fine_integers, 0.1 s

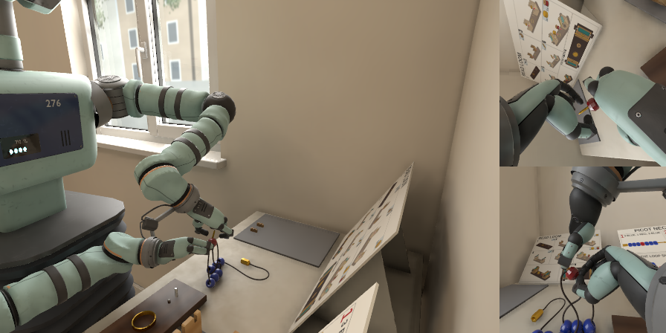R 418 105 893, 63 67 -39, 75 -40 53, 0, tips 15 31 90, 16 42 92, 5 38 52. L 411 132 912, -16 50 -85, -98 -17 9, 15, tips 14 -20 91, 15 -58 91, 5 -38 53. Base. Camera 686 -384 1242, -33 91 -27, 94 34 0
41817,10457,89320,-19140,-16565,-16685,0,1497,3102,9026,1628,4201,9157,538,3788,5235,41082,13194,91162,-20989,18162,6726,1492,1410,-2005,9068,1452,-5755,9127,534,-3760,5324,0,0,0

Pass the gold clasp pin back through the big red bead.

41817,10436,89328,-19138,-16561,-16690,0,1595,4111,8482,1809,3294,8462,538,3790,5226,41083,13179,91165,-20982,18156,6733,1473,1410,-2105,9068,1452,-5807,9104,534,-3760,5824,1,0,0
